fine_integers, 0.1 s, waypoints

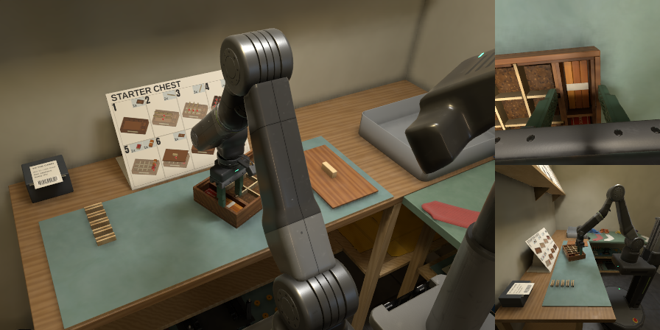R 529 -65 916, 0 0 -100, -33 94 0, 56. Base. Camera -312 363 1741, 69 -40 -60, -48 -88 2
52936,-6521,91617,-5331,30955,-28,5577,0,0,0

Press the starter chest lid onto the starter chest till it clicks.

52996,-6814,92047,-5340,31016,10,4577,32,81,0
